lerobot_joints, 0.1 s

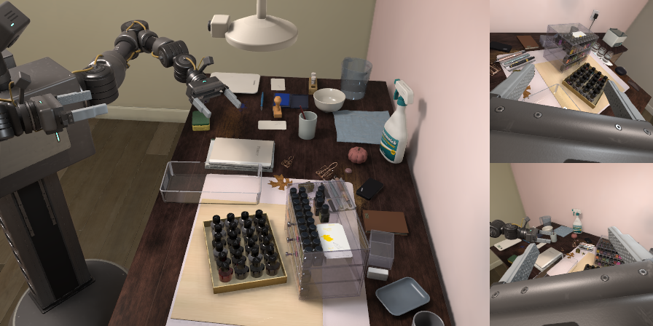R joints 89 15 -37 128 -61 -17 -69, 397 88 516, 20 98 -7, 97 -18 19, 110. L joints 92 134 -88 144 -20 -4 -80, 335 519 290, 95 -7 -29, -4 -99 12, 110. Torso joints 679. Camera 1289 -299 1049, -57 55 -61, 69 72 -1
{"right_j1.pos": 88.8, "right_j2.pos": 14.6, "right_j3.pos": -36.8, "right_j4.pos": 128.2, "right_j5.pos": -61.2, "right_j6.pos": -17.2, "right_j7.pos": -69.3, "right_grip.pos": 100, "left_j1.pos": 91.5, "left_j2.pos": 134.0, "left_j3.pos": -88.3, "left_j4.pos": 143.5, "left_j5.pos": -19.6, "left_j6.pos": -4.4, "left_j7.pos": -79.8, "left_grip.pos": 100, "t1.pos": 678.7}

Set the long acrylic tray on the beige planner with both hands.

{"right_j1.pos": 89.3, "right_j2.pos": 14.5, "right_j3.pos": -36.7, "right_j4.pos": 127.7, "right_j5.pos": -61.3, "right_j6.pos": -16.8, "right_j7.pos": -69.3, "right_grip.pos": 100, "left_j1.pos": 91.1, "left_j2.pos": 134.0, "left_j3.pos": -87.1, "left_j4.pos": 143.6, "left_j5.pos": -20.0, "left_j6.pos": -4.2, "left_j7.pos": -78.9, "left_grip.pos": 100, "t1.pos": 652.0}
